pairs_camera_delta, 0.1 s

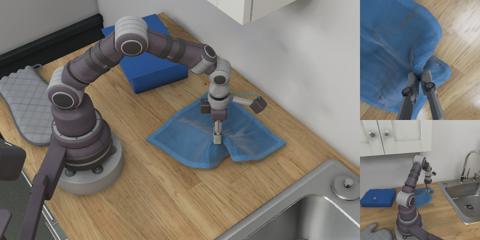R 84 34 1066, 3 67 74, -1 74 -67, 4. Camera 902, -3 -67 -74

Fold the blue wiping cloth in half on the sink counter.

position x=-1 y=-13 z=-4 grip=+1
